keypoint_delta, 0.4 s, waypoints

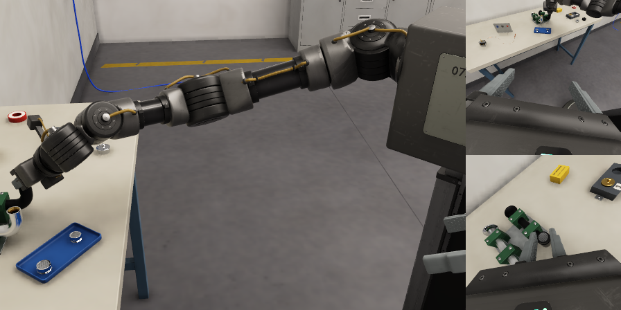R -449 616 904, -67 63 40, 52 1 85, 25. L 269 419 480, -75 54 38, 54 18 82, 110. Camera 717, 0 52 85, 100 -1 0

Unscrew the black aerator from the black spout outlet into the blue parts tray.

R499499497493500488510501513 L500500499
